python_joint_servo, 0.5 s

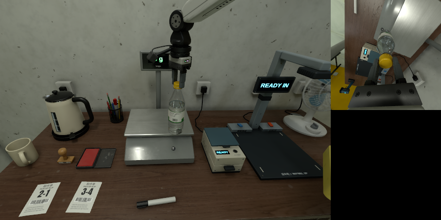R joints 0 32 87 0 62 104, 615 -1 357, -1 0 -100, 97 -25 0, 30. Camera 311 414 551, 56 -65 -52, -75 -67 2
arm.servo_j([0.002, 0.554, 1.514, -0.004, 1.080, 1.820])
arm.gripper.move(0.030)

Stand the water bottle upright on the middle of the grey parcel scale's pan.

arm.servo_j([0.058, 0.887, 0.948, -0.004, 1.308, 1.817])
arm.gripper.move(0.000)
